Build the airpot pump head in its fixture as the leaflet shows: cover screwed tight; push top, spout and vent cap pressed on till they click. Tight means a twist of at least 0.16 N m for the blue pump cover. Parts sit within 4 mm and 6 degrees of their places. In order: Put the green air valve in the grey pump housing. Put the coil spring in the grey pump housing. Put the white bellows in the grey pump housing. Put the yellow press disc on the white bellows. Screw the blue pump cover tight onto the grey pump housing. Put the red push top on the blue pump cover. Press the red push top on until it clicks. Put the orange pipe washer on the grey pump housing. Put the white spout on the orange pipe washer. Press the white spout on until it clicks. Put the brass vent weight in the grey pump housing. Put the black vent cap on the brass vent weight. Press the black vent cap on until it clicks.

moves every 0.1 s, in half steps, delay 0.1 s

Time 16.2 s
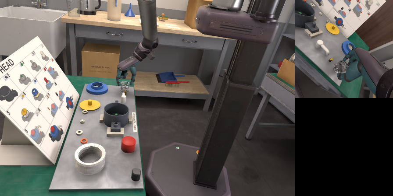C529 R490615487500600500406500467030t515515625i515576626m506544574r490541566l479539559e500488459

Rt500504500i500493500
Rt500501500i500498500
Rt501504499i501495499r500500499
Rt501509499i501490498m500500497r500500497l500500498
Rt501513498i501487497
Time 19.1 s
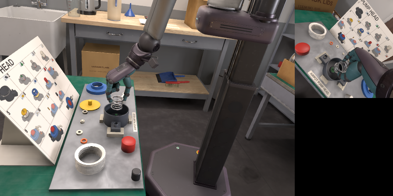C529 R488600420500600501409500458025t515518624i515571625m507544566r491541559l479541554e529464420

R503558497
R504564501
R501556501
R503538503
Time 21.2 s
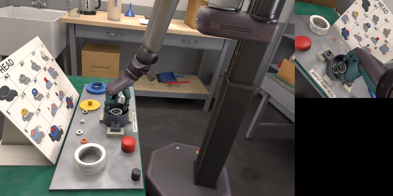C529 R488610420500600501409501458031t515515624i515578626m507544573r491541562l479540558e528475418

Rm500500501
Rr500500502l501500501
hold
hold
R498486485494506497500t500489500i500512500r500499501
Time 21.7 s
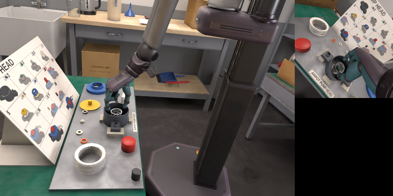C529 R488608420501600501409501458031t515515624i515578626m507544574r490541565l479539559e528472418

R493474464487512494500t500477500i500523500
R484470437477518493500t500475499i500525498
R478474418471524490500
R476480405466528490500
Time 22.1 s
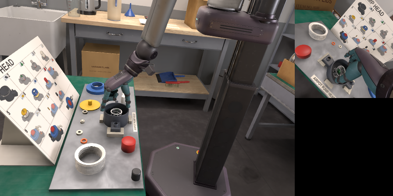C529 R487605415503600495407501463063t515494625i515600625m507544574r490540566l479539560e527468420

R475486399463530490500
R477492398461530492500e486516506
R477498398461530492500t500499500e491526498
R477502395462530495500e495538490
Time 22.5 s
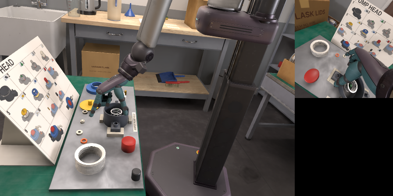C529 R483603398506597475402500478071t515488623i515605624m507544574r490540566l479539560e524468423

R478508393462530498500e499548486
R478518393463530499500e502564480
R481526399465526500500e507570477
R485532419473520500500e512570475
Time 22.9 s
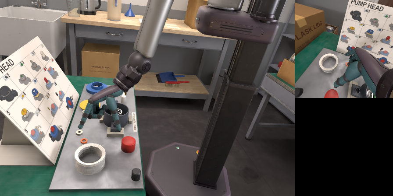C529 R478604380503589454400500495072t515488623i515605624m507544574r490540566l479539560e524475422

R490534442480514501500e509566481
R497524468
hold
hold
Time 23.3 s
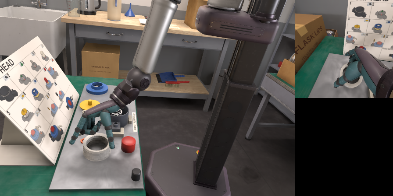C529 R476609368498582443400501504072t515488623i515605624m507544574r490540566l479539560e525485418

hold
R501498501
hold
R503498511
R508498529500502500500
R512498552500506500500
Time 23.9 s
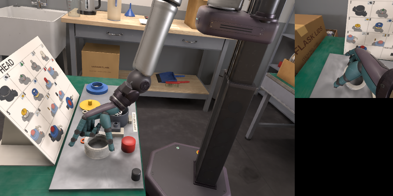C529 R476610367498582443400500505072t515488623i515605624m507544574r490540566l479539560e525486418

R518500573501508501500
R518504573501508501500
R515514557501506501500
R510522533
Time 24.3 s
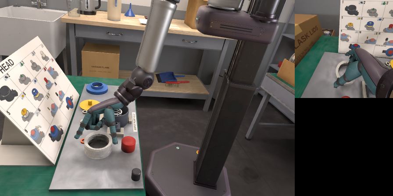C529 R478610377495582443400500508072t515488623i515605624m507544574r490540566l479539560e523484421

R506530511500502500500
R503526500
R501516496
hold
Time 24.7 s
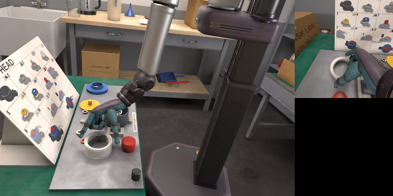C529 R479614380494582443400500510072t515488623i515605624m507544574r490540566l479539560e522487421

R503500500
hold
hold
Rt500505501i500495501
hold
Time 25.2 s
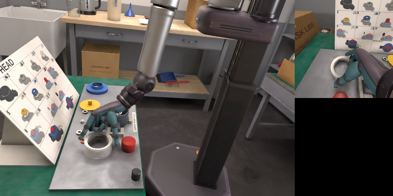C529 R479615380494582443400500510072t515488623i515605624m507544574r490540566l479539560e522489421

Rt500507501i500495501
Rt500507500i500503499
Rt500506500
Rt500504501i500501500
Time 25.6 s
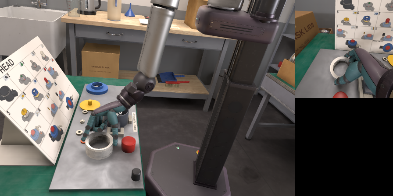C529 R479615380494582443400500510060t515494624i515596626m507544574r490540566l479539560e522489421

Rt500506502i500494502m500500498r500500498l500500498
Rt500509502i500489502m500500497r500500497
R502486504m500500497r500500497l501500497
R502466507t500510501m500500497r500500497
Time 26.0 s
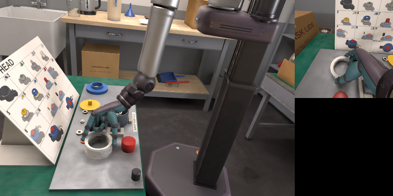C529 R479615380494582443400500510058t515497625i515596627m507544572r490540564l479540558e522489421

R507444522499504501500m500500497r500500497l501500498e504446501
R514426547499508501500m500500497r500500497l500500498e503424508
R521422575500512500500i500491501m500500497r500500497l500500498e498422517
R526428599500514500500e491426527
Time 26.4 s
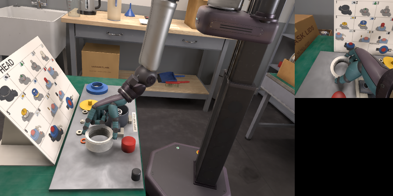C529 R479608383493582443401500511057t515498625i515596627m507544568r490540561l479540555e522481422

R530444616500516500500m500500497r500501497l500501498e486440533
R533460624500518500500e482458535
R533474624500518500500t500510501i501491502m500500497l500501498e479476535
R531486620500516500500e476494532
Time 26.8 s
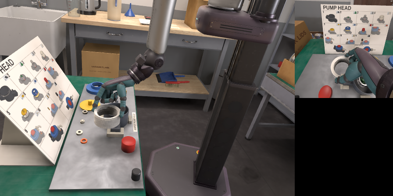C529 R483598400488582444402499520056t515498625i515594627m507544565r490541558l479540553e520470427

R526500605500514500500m500501499r500501499l500501499e476510527
R521512581500510500500e477522522
R515518552500508500500e484526512
Ri500490501r499502499l500500499e492516503
